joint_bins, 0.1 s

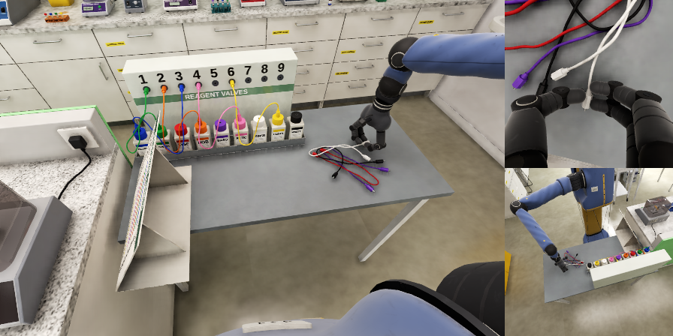R joints 106 69 -125 96 -69 3 104, 682 -624 828, 0 0 -100, 98 22 0, 5, tips 0 -16 158, 15 10 160, -15 12 160. Torso joints 693. Base. Camera 130 -28 1504, 62 -16 -77, -25 -97 0

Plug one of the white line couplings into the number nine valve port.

129 128 128 128 127 128 128 0 128 128 128 128 128 128 128 128 128 128 128 128 128
